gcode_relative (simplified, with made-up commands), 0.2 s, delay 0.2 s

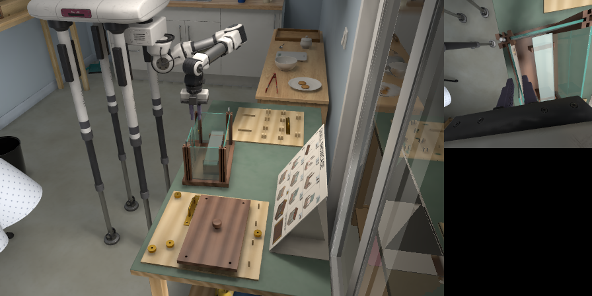R 464 -258 202, 0 0 -100, 99 10 0, 19. Base. Camera 873 -1618 965, -18 82 -55, 98 20 -1

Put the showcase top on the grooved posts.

G91 G1 X-0.1 Y0.1 Z12.0 A0.3 B0.0 C0.0 S18.5
